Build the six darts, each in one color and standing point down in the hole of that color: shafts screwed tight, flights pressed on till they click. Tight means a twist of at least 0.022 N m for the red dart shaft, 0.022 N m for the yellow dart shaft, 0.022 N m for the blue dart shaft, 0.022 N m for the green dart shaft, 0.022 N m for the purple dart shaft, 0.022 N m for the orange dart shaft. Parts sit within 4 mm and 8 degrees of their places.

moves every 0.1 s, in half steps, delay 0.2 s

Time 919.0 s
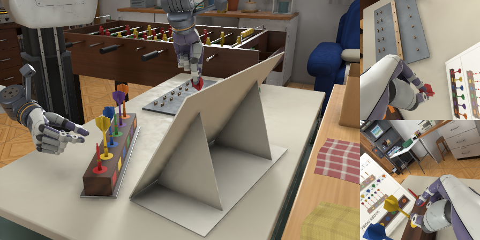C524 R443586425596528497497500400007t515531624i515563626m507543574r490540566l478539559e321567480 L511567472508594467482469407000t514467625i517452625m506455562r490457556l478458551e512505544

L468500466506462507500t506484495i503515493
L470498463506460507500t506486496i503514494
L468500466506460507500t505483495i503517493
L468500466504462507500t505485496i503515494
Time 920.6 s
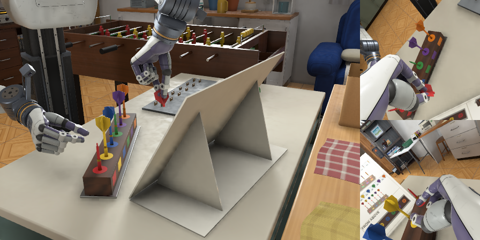C524 R443586425596528497497500400007t515531624i515563626m507543574r490540566l478539559e321568480 L486567444511598485582482446000t516468625i519454624m506454563r490457556l478458551e478507511

L469502468497462507500t504480493i498518491e491500496
L472500465495460507500t505478493i499519490
L474500463495460507500t506476491e507508507
L472504465495462505500t507477492i503517492e535518521
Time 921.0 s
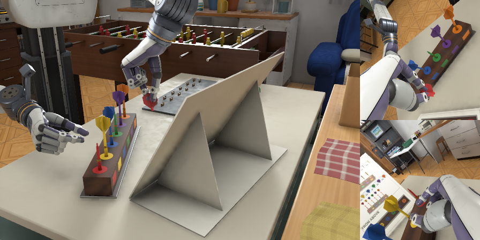C524 R443586425596528497497500400007t515531624i515563626m507543574r490540566l478539559e321567480 L480567437510598486595486471000t515468625i518453624m506454563r490457556l478458551e471506508

L470504465493462504500t506481493i502515493m500500499
L471506467491462504500t506483495i502513494
L473506469491462504500t506481494i503516493e542510524
L482504481495476503500t506479493i502521490e524506517
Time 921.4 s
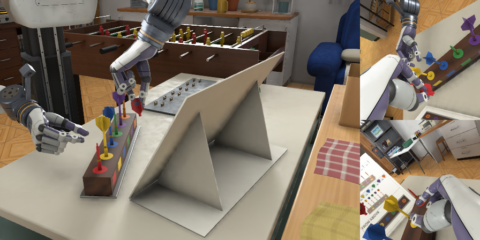C524 R443586425596528497497500400007t515531624i515563626m507543574r490540566l478539559e321567480 L473567430511598485599489499000t516467625i518452625m506454563r490457556l478458551e476509511

Lt506477491i503524487
L498502498498500500500t506478492i503520490
L502502500t506485495i502511495
L500502498498498500500
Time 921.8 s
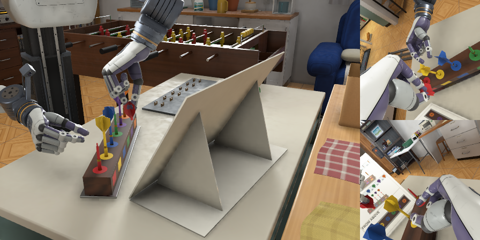C524 R443586425596528497497500400007t515531624i515563626m507543574r490540566l478539559e321567480 L470568427511598483599491513000t516467625i517453624m506455562r490457556l478458551e481510514

L489504488496484501500t505485495i502513494
L477506476494470501500t504486496i500515494
L469506470492462502500
L468506466492462502500t505483495i503516493m500500501
